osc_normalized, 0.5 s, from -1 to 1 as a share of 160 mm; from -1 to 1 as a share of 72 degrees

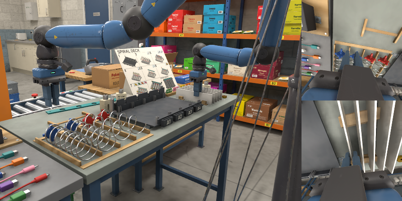R 406 -228 899, -1 0 -100, 0 -100 0, 12. L 591 482 970, 0 0 -100, 1 -100 0, 17. Base. Camera -222 920 1219, 61 -74 -27, -77 -64 1

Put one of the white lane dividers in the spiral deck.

[0.000, 0.000, 0.054, 0.000, 0.000, 0.000, 1.00, 0.000, 0.000, 0.000, 0.000, 0.000, 0.000, 0.64, 0.000, 0.000, 0.000]
